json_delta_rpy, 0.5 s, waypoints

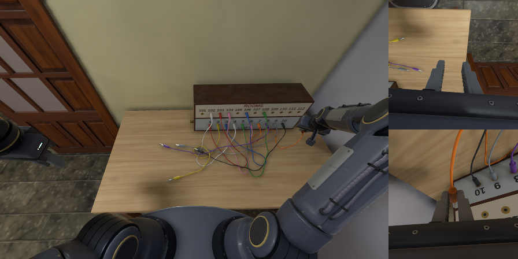R 519 -539 166, 45 -23 -86, 45 89 -1, 13. L 236 384 383, 11 0 -99, 4 100 0, 28. Base. Head 0 52. Camera 46 0 773, 61 0 -79, 0 -100 0

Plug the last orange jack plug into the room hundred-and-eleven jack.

{"right": {"position": {"x": 56.0, "y": 12.1, "z": 4.0}, "rotation": {"roll": 0.5, "pitch": -0.4, "yaw": 28.2}, "grip": 0.00}, "left": {"position": {"x": -0.5, "y": 0.0, "z": 0.1}}, "base": {"forward": 0.3, "left": 0.0, "turn_left": 0.0}}
